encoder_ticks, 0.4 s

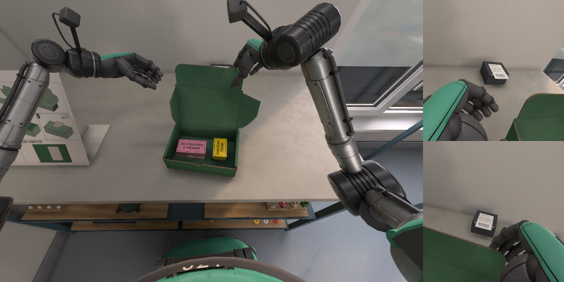R joints 43 27 -23 127 21 -97 62, 526 -119 1044, 28 35 -89, 93 -31 17, 41, tips 15 19 124, 21 75 125, 4 75 125, -12 76 122, -27 78 109. L joints 47 37 -23 93 85 -65 31, 578 110 1013, -18 -79 -58, -98 20 3, 42, tips 15 -18 124, 21 -75 125, 4 -75 125, -12 -76 122, -28 -78 109. Torso joints 240. Base. Head -6 46. Camera 135 -8 1283, 60 -7 -80, -10 -99 1
2538,2356,1787,3498,2292,943,2753,41,15,19,124,21,75,125,4,75,125,-12,76,122,-27,78,109,2587,2472,1784,3102,3012,1309,2404,42,15,-18,124,21,-75,125,4,-75,125,-12,-76,122,-28,-78,109,240,0,0,2048,1979,2568

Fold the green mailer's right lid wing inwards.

2308,2365,2110,3471,2600,1129,2665,42,15,18,124,21,75,125,4,75,125,-12,76,122,-27,78,109,2689,2452,1652,3247,2729,1297,2493,42,15,-19,124,21,-75,125,4,-75,125,-12,-75,122,-28,-77,109,240,0,0,2048,1981,2568
